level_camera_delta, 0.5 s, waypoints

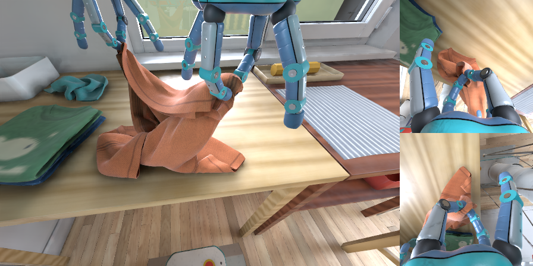R 35 87 159, 0 100 0, -70 0 -72, 1, tips 0 -9 121, 75 0 122, 0 5 119, -75 0 122. L -155 74 315, 0 100 -1, 11 1 99, 0, tips 0 4 120, 76 0 122, 0 -5 118, -78 0 121. Base. Head -8 45. Camera 253, 0 71 71, 100 0 0

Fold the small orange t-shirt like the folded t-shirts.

R534464513500478500499t500510494i499500500m500487491r501500500 L507463473499498500500t500478480i500500500m500529472r500500500 E499500
